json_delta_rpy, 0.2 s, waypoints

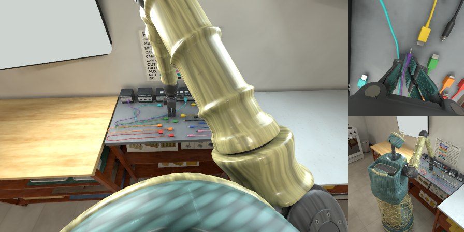R 696 -267 21, 1 -1 -100, -94 34 -1, 11. Base. Head -24 49. Camera 122 -32 702, 60 -27 -75, -40 -91 0

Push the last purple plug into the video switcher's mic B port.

{"arm": {"position": {"x": 0.0, "y": 0.0, "z": 40.0}, "rotation": {"roll": 0.2, "pitch": 0.5, "yaw": -0.4}, "grip": 0.00}, "head": {"pan": 0.7, "tilt": 0.0}}
